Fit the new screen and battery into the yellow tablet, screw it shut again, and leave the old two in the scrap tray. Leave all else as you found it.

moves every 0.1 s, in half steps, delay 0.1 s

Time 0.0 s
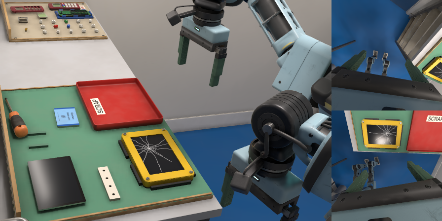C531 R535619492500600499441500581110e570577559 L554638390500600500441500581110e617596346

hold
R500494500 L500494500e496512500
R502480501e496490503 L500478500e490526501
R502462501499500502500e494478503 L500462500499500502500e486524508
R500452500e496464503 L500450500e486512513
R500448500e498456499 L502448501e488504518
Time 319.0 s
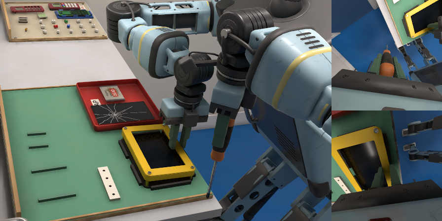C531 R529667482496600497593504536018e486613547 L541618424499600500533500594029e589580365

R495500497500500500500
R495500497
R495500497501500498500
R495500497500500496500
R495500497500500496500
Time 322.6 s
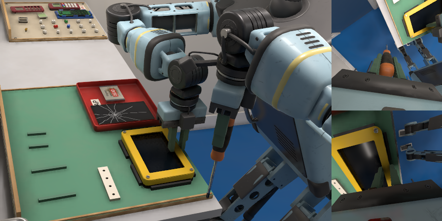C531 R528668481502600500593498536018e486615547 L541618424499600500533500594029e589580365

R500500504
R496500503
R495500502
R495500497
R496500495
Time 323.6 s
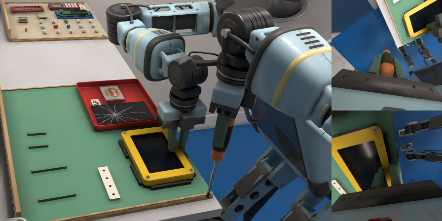C531 R528668481502600499593499536018e486615547 L541618424499600500533500594029e589580365

R500498504
R496500503
R495502502
R495500497
R496500495
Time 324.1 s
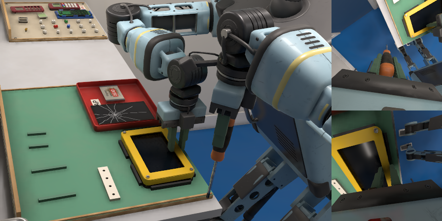C531 R528668481502600499593499536018e486615548 L541618424499600500533500594029e589580365

R497500494
R498500495499500502500
R502500496
R501500498
R500500500
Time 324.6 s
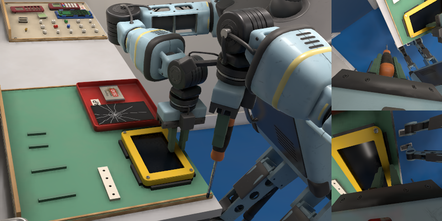C531 R528668481502600499593499536018e486615547 L541618424499600500533500594029e589580365

hold
R498500499
hold
hold
R497502501
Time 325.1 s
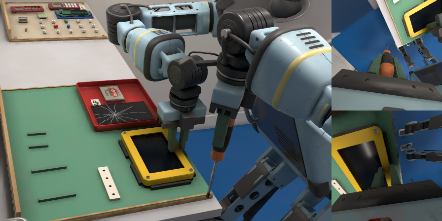C531 R528668481502600499593499536018e486615547 L541618424499600500533500594029e589580365

R499504502
R499504502
R498504499
R498504499
R498504499
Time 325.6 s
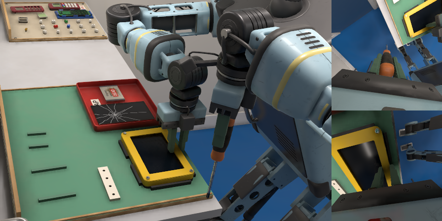C531 R528669481501600499593499536018e486615548 L541618424499600500533500594029e589580365

R498506499
hold
hold
hold
R498502499500500500516
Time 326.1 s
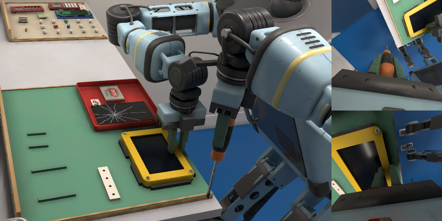C531 R528670481501600499593499536018e487616548 L541618424499600500533500594029e589580365

R498500499
hold
hold
hold
R502486501
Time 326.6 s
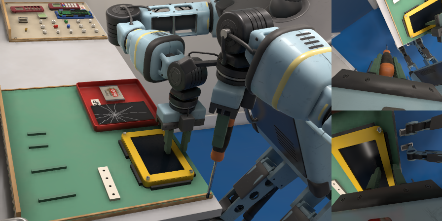C531 R528670481501600498593499536034e486616548 L541618424499600500533500594029e589580365

R499470502
R498452499
R500436500e497456496
R500422500e498448495
R497418501502500501500e497448496
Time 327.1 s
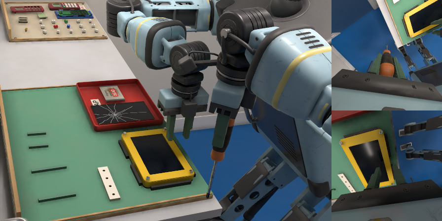C531 R528660481501600498593499536034e486610547 L541618424499600500533500594029e589580365

R492420510
R485426519
R465450547
R446478573503500499500 L499500502500498500500
R437494591 L497500514500488500500
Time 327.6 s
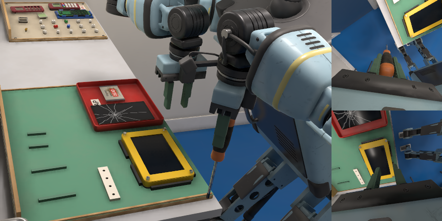C531 R523640489501600499593499536034e485598553 L541618424499600500533500594029e589580365

R435500594 L494500531500478500500
R435500594e519508624 L492500553498472499500
R434500592e528504620 L490502572498470499500
R433500593 L486504588500472500500
R435502594 L485508594502472501500
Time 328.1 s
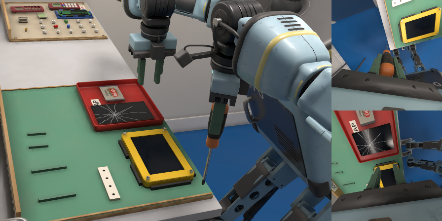C531 R505639514501600499593499536034e489601586 L539619437500600499511501599029e581575370

R436500593502502501500 L486510597502470501500e428466561
R435500590 L486516593500470500500e432466566
R434500592 L487520582500472500500e441474561
R435502590501500498500 L490526565500472500500e455484549
R440500586 L494532540502470501500
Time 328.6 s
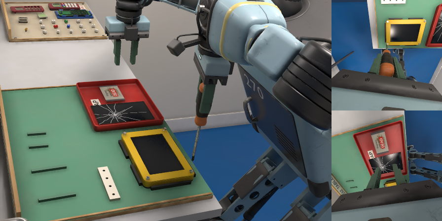C531 R487639540501600499594499535034e502603611 L536623461499600499484501599029e562567386

R444498577 L497536519502474501500
R456498560 L499524506501484498500
R470500543
R486502522
R496500507 L501500498
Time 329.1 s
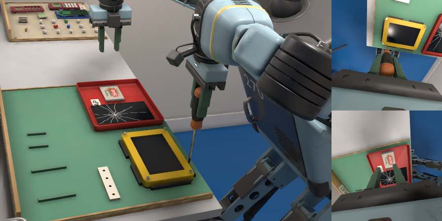C531 R475639556501600499594499535034e512603621 L535629465500600500469500595029e557567391

hold
hold
L496492511499506502500
L491486525499514502500
L483488543500518500500
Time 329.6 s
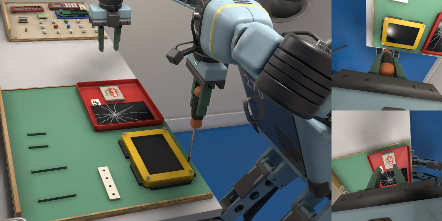C531 R475639557501600500594499535034e512603622 L535629466499600500471500596029e557567392

L477496558500518500500
L471502571500518500500e457496566
L468502576502518501500e459496571
R500500500 L469500579502518501500
L470502575501518503500
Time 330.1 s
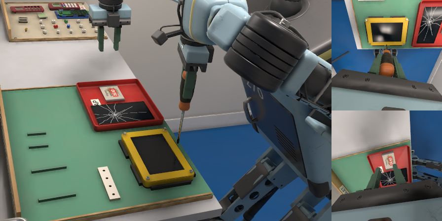C531 R475639557501600500594499535034e512603622 L529628482500600500487500599029e547566407

L474504565499518502500
L478504552500518500500
L486506534502518501500
L492506514502516501500
L497504505500510500500
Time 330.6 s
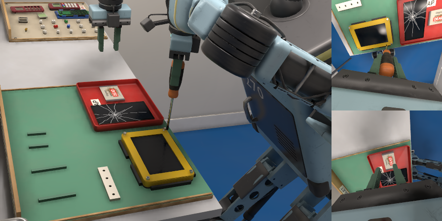C531 R475639557501600500594499535034e512603622 L522629499499600500506500600029e539568422

hold
hold
hold
L499500515
L495500529
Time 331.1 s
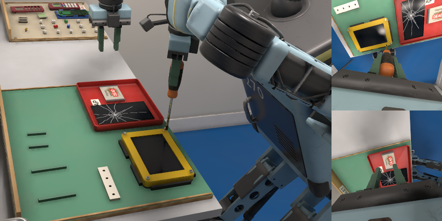C531 R475639557501600500594499535034e512603622 L522629499499600500509500600029e539569423

L496500528
L498502517
L499504506
L500506500e502496501
L500508500
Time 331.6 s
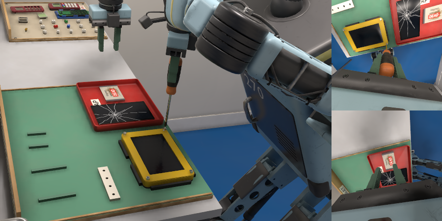C531 R475639557501600500594499535034e512603622 L522630504499600500509500600029e537570428

L500510500
L498508499
hold
L496500498
hold
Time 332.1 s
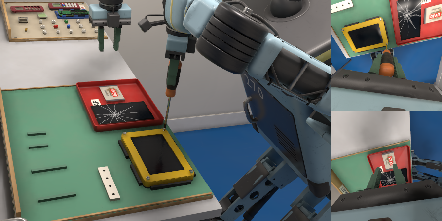C531 R475639557501600500594499535034e512603622 L521632504499600500509500600029e537570428

L496502498
L496502498
hold
hold
L500496500
L500490500
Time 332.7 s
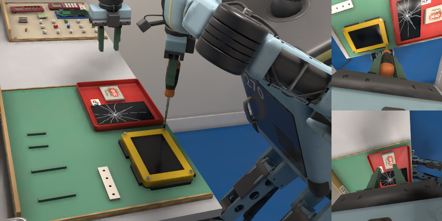C531 R475639557501600500594499535034e512603622 L521632504499600500509500600029e537570428

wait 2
L500498500
hold
L500500500
L502508501
L502514501500508500500
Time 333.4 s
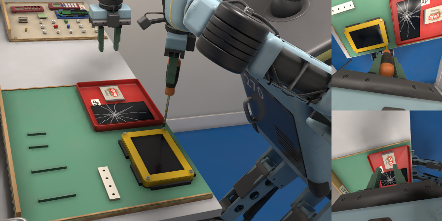C531 R475639557501600500594499535034e512603622 L521630504499600500509500600029e538570428

L500510500500548500500
L500506500500588500500e491524495
L500506500500608500500
L500504500502612501500
L500504500502614501500e489532494
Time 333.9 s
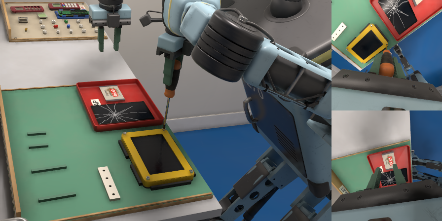C531 R475639557501600500594499535034e512603622 L521632504499600500550501587029e536574427

L500504500501614498500
L500504500500616500500e492528498
L500504500500614500500
L500504500501614498500e493526501
L500504500503614499500
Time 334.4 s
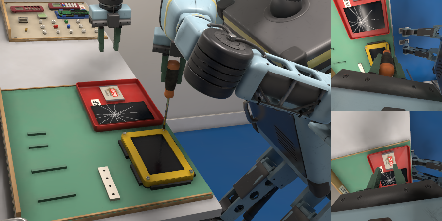C531 R475639557501600500594499535034e512603622 L521632504500600501599500488029e533582427

L500504500503614499500
L500504500502614501500e495524502
L500504500500614500500
L499506502500614500500e496518503
L499506502500612500500
